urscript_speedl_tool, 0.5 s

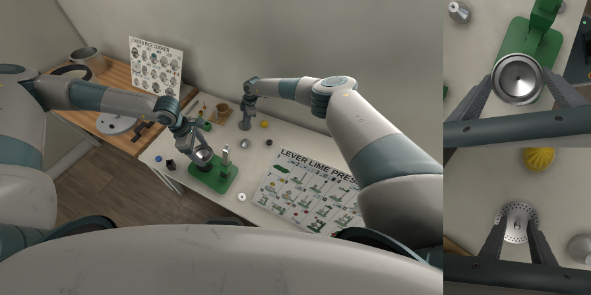R 144 687 603, 0 100 0, 15 0 -99, 38. L -82 563 324, 32 95 -2, -5 -1 -100, 94. Base. Camera 704, 0 85 53, 100 0 0

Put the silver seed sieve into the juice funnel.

speedl(in_tool([0.000, 0.001, -0.004, 0.00, 0.00, 0.00]), a=5) # right
rq_move(255) # right
speedl(in_tool([0.001, 0.001, -0.002, 0.00, 0.01, 0.00]), a=5) # left
rq_move(37) # left
set_base([0.000, 0.000, 0.000])
